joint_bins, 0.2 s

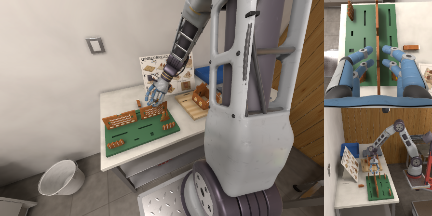R joints 12 23 118 42 56 -43, 741 43 138, 0 57 -82, 100 0 1, 21, tips 18 -19 147, 18 18 147, -18 18 146, -18 -18 147. Torso joints 406. Base. Camera 290 159 531, 67 -27 -69, -38 -93 0

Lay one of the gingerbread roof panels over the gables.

128 131 128 129 128 127 42 128 128 128 128 128 128 128 128 128 128 128 128 128 128 128 128
